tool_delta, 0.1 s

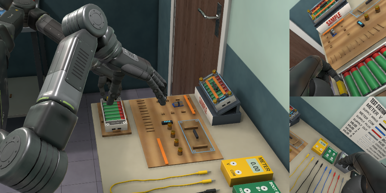R -20 498 811, 0 100 0, 98 0 19, 96, tips 15 -12 123, 21 106 124, 4 106 125, -13 107 122, -28 104 102. L -128 808 1335, -2 100 -5, -98 -3 -19, 16, tips 15 -26 125, 15 -69 125, 7 -44 69, -10 -41 61, -22 -40 56. Base. Camera 856, 0 52 85, 100 0 0

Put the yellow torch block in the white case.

R500500500500500500500 L500500501500500500504t500503499i500496500m500500500r500500500l501500500 B500500500
